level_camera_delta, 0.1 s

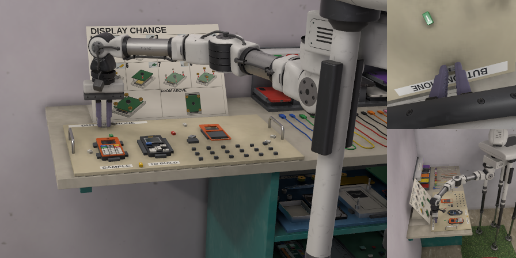R -238 606 1758, 0 100 0, -98 0 -20, 14. Base. Camera 633, 1 33 94, 100 -3 0

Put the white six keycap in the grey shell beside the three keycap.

R500497500500500500495
